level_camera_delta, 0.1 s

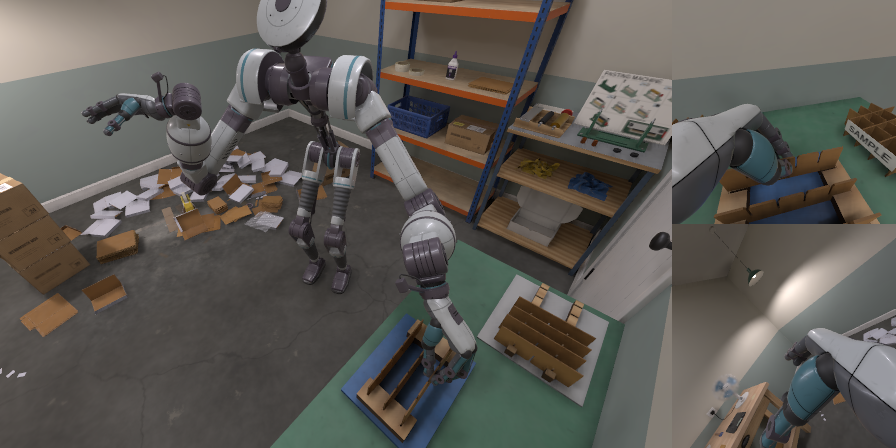R -703 351 853, -65 22 -73, -75 -7 65, 119, tips 21 -14 152, 30 130 154, 6 130 155. L 198 690 271, -28 88 -37, -77 2 64, 0, tips 22 -49 153, 31 -66 155, 6 -68 154. Base. Camera 793, -2 67 74, 100 3 0

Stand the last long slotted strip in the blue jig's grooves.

R500500500 L497501500500500500500t503482494i499511496m500505498 B500500500
